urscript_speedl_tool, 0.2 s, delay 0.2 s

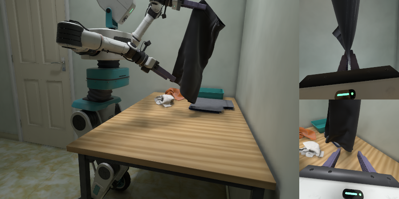R 106 118 1051, 78 53 32, 38 0 -93, 71. L 280 -248 1132, 97 21 -10, 8 9 99, 9. Base. Camera 1120, 0 22 98, 100 -2 0

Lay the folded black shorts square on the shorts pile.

speedl(in_tool([0.040, -0.039, 0.004, -0.07, -0.08, 0.04]), a=5) # right
rq_move(109) # right
speedl(in_tool([-0.008, 0.029, 0.016, -0.26, -0.02, -0.05]), a=5) # left
rq_move(244) # left
set_base([0.000, 0.000, 0.00])
